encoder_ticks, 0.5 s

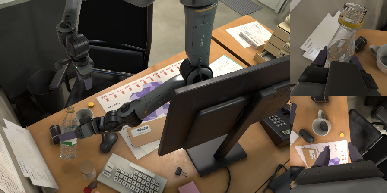R joints -26 16 -29 121 -38 -90 -87, 181 -97 947, 0 0 -100, -38 -92 0, 58. L joints 1 19 -48 74 -9 8 -36, 399 -20 876, 54 -74 -40, -74 -19 -65, 66. Torso joints 650. Base. Camera 676 448 1765, -55 -27 -79, -52 85 7
1747,2231,1716,3423,1621,1022,1060,58,2058,2263,1506,2885,1940,2134,1636,66,650,0,0,2048

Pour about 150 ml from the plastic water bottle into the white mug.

1747,2231,1716,3423,1621,1022,1059,58,2095,2266,1423,2819,1998,2184,1450,56,651,0,0,2048
